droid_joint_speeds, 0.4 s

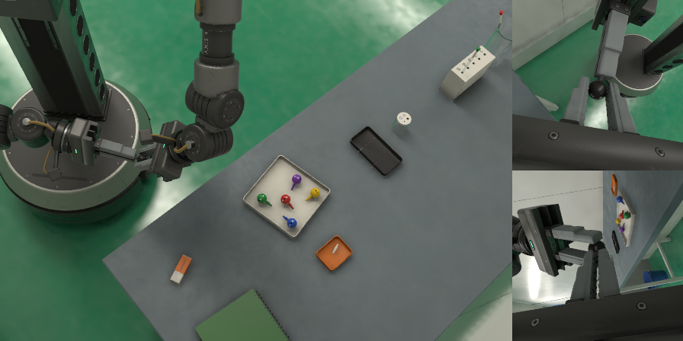R joints 73 -17 -112 78 16 -15 -16, 416 376 144, 14 98 -12, 7 -13 -99, 5. L joints -40 132 -11 104 4 52 -129, 424 407 146, -9 -66 -75, -99 12 2, 22. Torso joints 739. Camera 928 605 1246, -42 3 -91, -7 100 7

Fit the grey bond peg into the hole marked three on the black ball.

[0.01, 0.05, 0.00, 0.08, 0.01, -0.03, -0.02, 1.00, 0.00, 0.00, 0.00, 0.00, 0.00, 0.00, 0.00, 1.00, 0.000]
